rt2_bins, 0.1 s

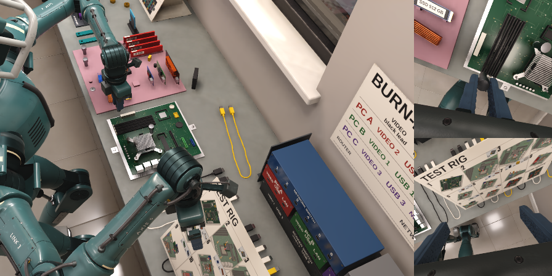R 446 -401 362, 18 -1 -98, -4 -100 0, 110. L 350 152 119, -1 2 -100, 35 -94 -2, 17. Base. Camera 296 -757 1170, 23 55 -80, 96 -25 11

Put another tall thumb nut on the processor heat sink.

0 128 128 128 128 128 128 0 132 107 127 128 128 158 255 128 128 128
